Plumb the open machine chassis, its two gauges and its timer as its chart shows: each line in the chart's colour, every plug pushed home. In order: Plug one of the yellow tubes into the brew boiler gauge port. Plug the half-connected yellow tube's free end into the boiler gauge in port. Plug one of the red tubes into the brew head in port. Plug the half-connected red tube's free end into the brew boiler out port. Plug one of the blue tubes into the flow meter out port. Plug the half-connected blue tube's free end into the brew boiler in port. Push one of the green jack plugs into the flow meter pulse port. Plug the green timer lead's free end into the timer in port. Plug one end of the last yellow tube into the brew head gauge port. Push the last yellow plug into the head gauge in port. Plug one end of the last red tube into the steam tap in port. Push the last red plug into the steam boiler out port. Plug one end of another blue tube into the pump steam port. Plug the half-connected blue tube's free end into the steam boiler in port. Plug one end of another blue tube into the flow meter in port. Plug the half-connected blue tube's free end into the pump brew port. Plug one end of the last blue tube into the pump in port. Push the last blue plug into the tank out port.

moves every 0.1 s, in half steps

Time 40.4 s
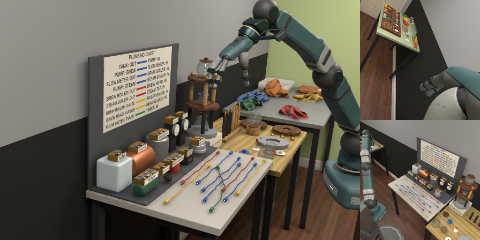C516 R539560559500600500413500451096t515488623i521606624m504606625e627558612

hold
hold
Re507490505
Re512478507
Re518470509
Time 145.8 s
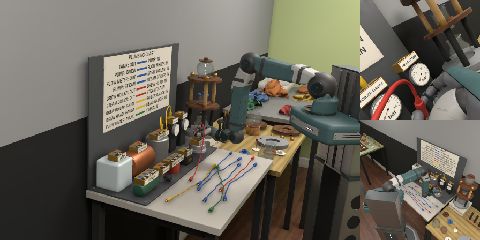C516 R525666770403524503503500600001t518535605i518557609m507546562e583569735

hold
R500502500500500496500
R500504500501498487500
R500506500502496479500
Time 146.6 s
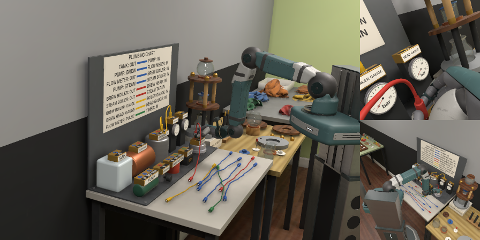C516 R525669770410544499499498600001t518535605i518557609m507546562e584562734

R498504499501496487500
R498500499
hold
hold
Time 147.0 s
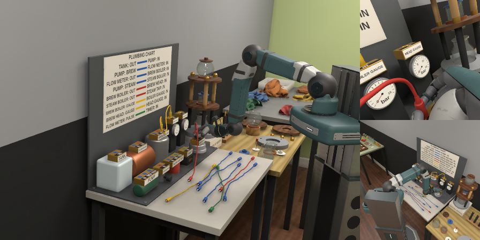C516 R525670770413549498497498600001t518535605i518557609m507546562e584560733

hold
hold
hold
R500502500502500501500
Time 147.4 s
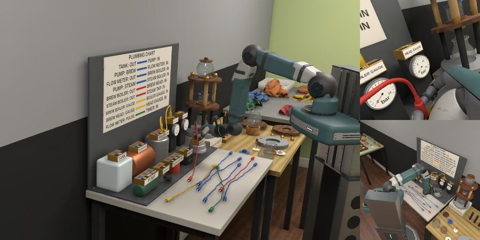C516 R525670770413549498497498600001t518535605i518557609m507546562e584560733

R501506498t502508497
R501508498501500503500
R501510498
R501512498501500498500
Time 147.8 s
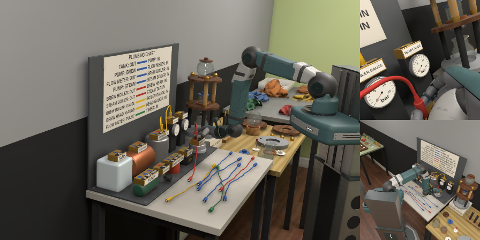C516 R525671770412548499497497600001t520535605i518557609m507546562e584562734

R501516496500498496500t502511496i503487492
R501520496500498496500t501513495i503486491
R502524494t501514494i504484490
R505528493t500515492i504482488
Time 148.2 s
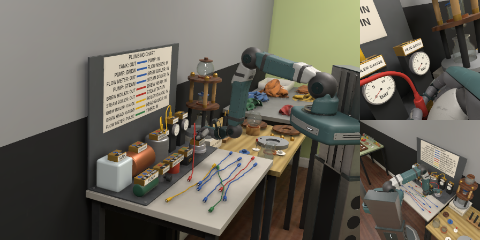C516 R525673770413550498496496600000t522537604i518557608m507546562e583563734

R505528493499500497500t499517491i505480487
R505532491498500495500t498517491i504479486
R505536491i505480486
R505536491
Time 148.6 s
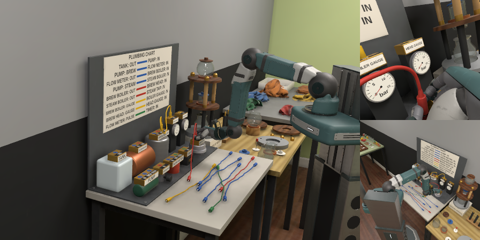C516 R525673770414551499495494600000t523539602i519557608m506545562e583564734

hold
R505534491
R505534491
hold
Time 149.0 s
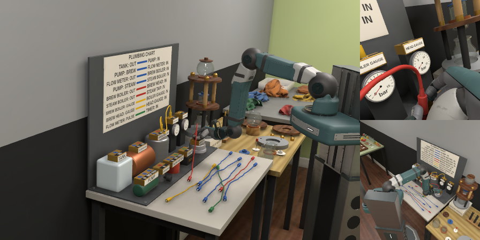C516 R525674770415552499495494600000t523539602i518557608m506545561e583564734

hold
R503534486t498517491i505477483
R502534484493500502500t498520488i506475480
R501534481t498521488i506475479
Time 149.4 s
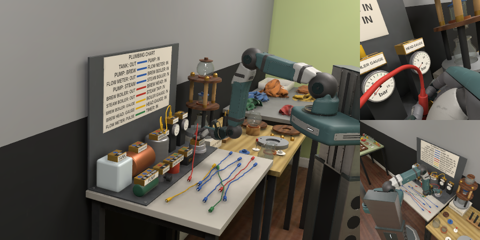C516 R525674770414552499495493600000t523542601i519554608m506545561e583564734

R500534478
R500534478491500501500t499519488i506476479
R500534478
Rt499520486i506475480
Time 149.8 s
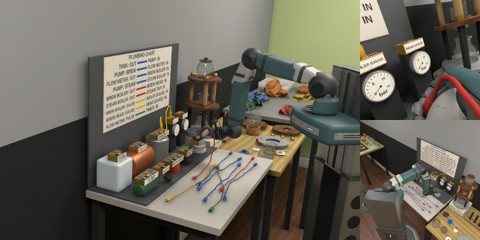C516 R525673770415552498494494600000t524544603i520551606m506545561e583564734

Rt499520484
Ri506476481
Rt498520483
hold
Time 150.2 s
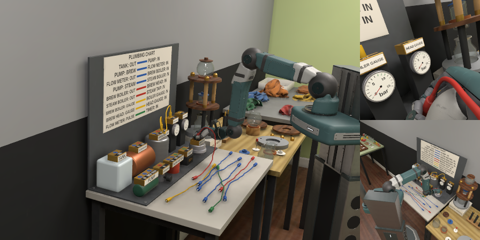C516 R525673770414552498494494600000t525546603i519551606m506545561e583564734

hold
Ri506475480
Ri506476480
Rt497520483i506476478
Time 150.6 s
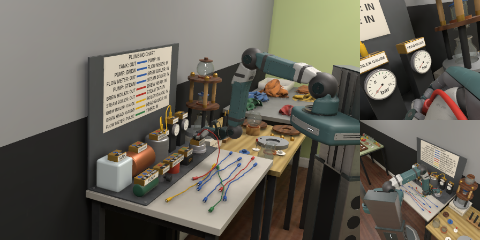C516 R525674769415552498494493600000t527547603i520549607m505546563e583564734

Rt496520483
Ri506477478
Rt495511493
R499532487t495510495
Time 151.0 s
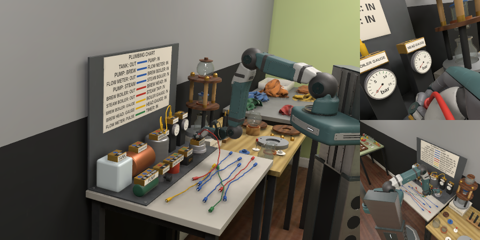C516 R525674769415552498493493600000t528557596i520545606m505547563e583564734

Rt495510494
Rt495510493
Rt495510493
hold
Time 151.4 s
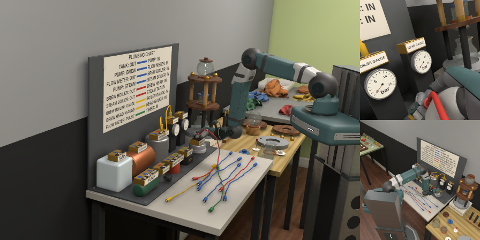C516 R525674769415552498493493600000t528557597i520545606m505547563e583564734

R498530489
R500522496
R500512500490504503500
R499506504
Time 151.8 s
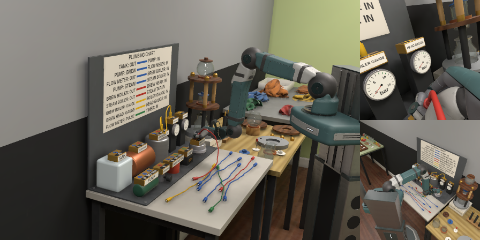C516 R525674770415553498494494600000t528557597i520545606m506546561e583563734

R500502504492504503500m501499501
R501502503
hold
R497504497
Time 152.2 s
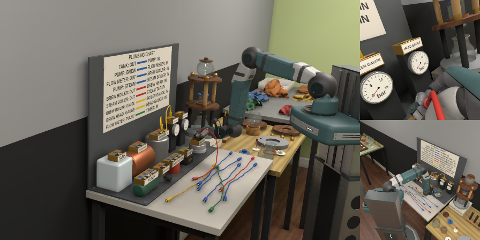C516 R526673771415552498496496600000t528557597i520545606m506545561e584563734

hold
Rt496509493i505481480
R497504497t495499500i503491489m500501503
Rt492483509i499510499m500499506
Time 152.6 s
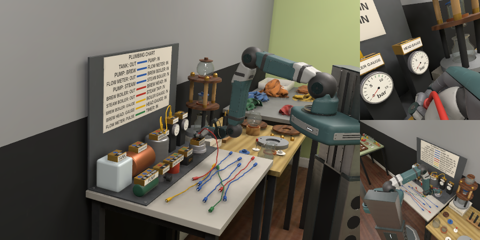C516 R526673770414552498496497600000t528556597i520545607m506546562e584563734

Rt490474508i497521501m500497510
Rt492471509m500498511
Rt493477507m500500510
Rt494487503m500502507
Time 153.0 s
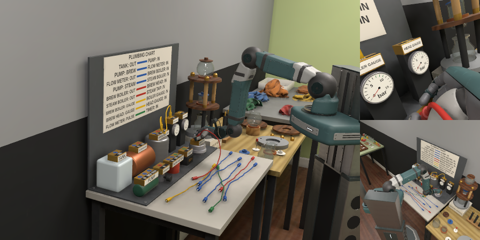C516 R525673770414552498496496600011t520529606i517565608m506543573e584563734

Rt495495501m500501505
Rt498500500m500502504
hold
R498504499499500502500
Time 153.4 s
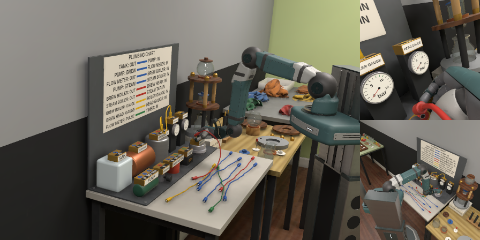C516 R525673770414552498496496600013t517527606i517566608m506543576e584563734

R501502498498502506500
R505496498496504511500
R510490497496506516500m501501500
R512484496497506520500
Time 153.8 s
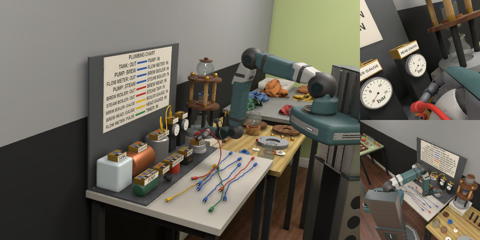C516 R527671770410545500499498600013t517528606i517566608m506545577e584564734

R514482497495508524500m500500498
R514482497495508524500
R513486499497506520500m500499498
R511488498498504516500m500499499
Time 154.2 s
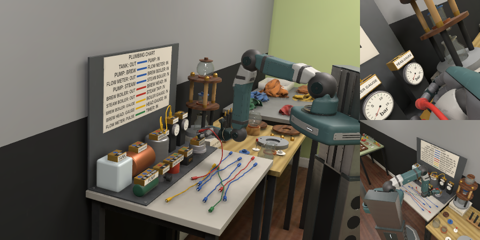C516 R530667770405531503504501600013t517528606i517566608m506544575e584566735

R509492499498504512500
R504494500499502508500
hold
hold
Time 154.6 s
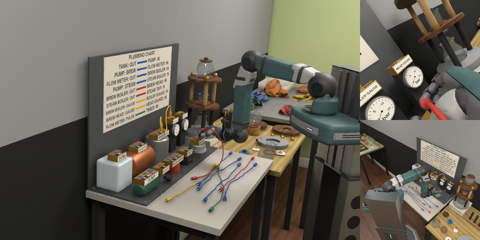C516 R530666770403526504505502600013t517528606i517566608m506544575e584567736

hold
hold
hold
R496502494
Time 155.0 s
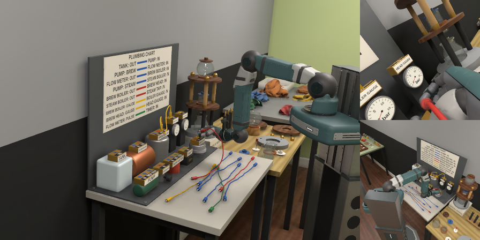C516 R530666770403526504505502600013t517528606i517566608m506544575e584567736

R493504491498498499500
R495504492
hold
R500500500
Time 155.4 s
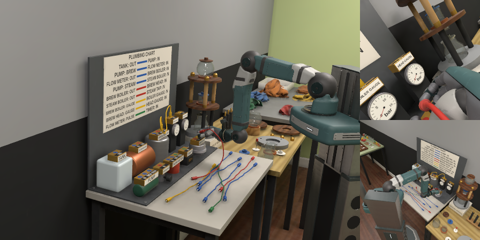C516 R529667768403526503504502600013t517528606i517566608m506544575e583567735

hold
hold
hold
Rt500503500i500496500
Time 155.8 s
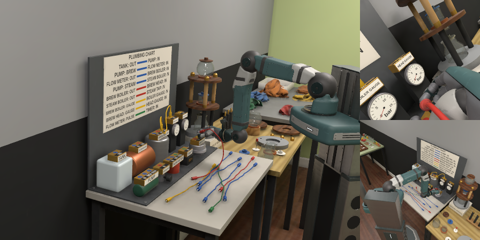C516 R529667769403526503504502600012t517528606i517566608m506544575e583567735

Rt501505500i501495500
Ri501495500
Rt500503500i500495500
Ri500495500
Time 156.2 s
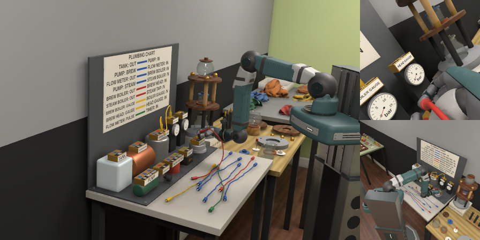C516 R529667769403526503504502600004t518533606i518560608m506544574e583567735

Rt500502500i501495500
Rt500503500i501495500
Rt500503500i501495500
Rt500503500i500495500
